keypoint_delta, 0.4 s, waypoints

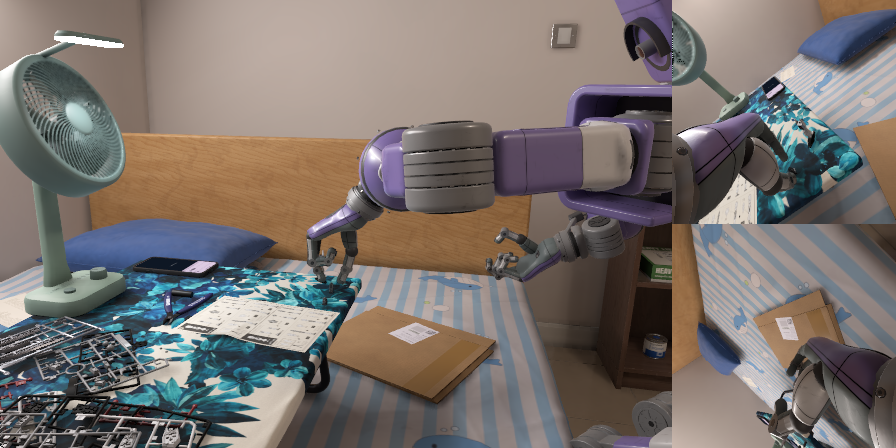R 327 317 1086, -96 -25 15, -22 95 21, 23, tips 17 21 107, 17 73 108, 6 43 74, -10 40 66. L -5 310 891, 0 100 0, 96 0 -27, 10, tips 15 -30 124, 16 -65 125, 6 -43 74, -10 -40 66. Camera 563, 0 24 97, 100 -1 0

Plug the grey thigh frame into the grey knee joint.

Rt500500500i500500500m500500500r500500500 L500511500496500501504499498t500498500i499502499m500500500r500500500
